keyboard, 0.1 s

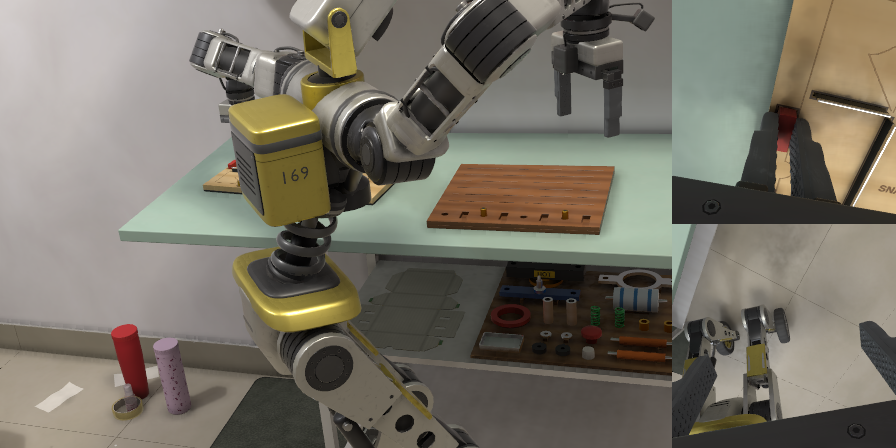R 313 484 1354, 0 100 0, 36 0 -93, 110. L -306 780 2230, 0 100 0, 90 0 -44, 11. Base. Camera 811, -5 41 91, 99 12 0

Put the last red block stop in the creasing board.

L> z15
